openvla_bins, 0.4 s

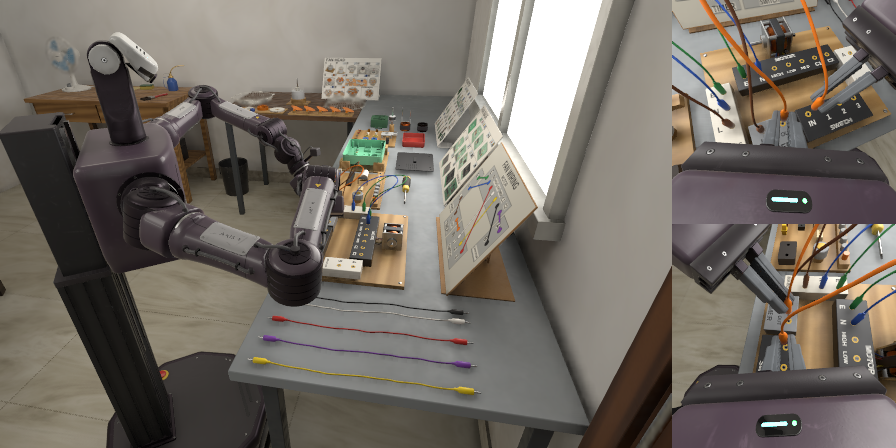R -33 -23 1158, 2 26 97, 100 0 -2, 10. L -31 -60 1217, 58 81 0, -58 41 -70, 10. Base. Camera 657, -1 -86 -50

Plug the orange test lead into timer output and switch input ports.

128 140 135 129 126 128 0 129 140 134 128 129 129 0 128 128 128
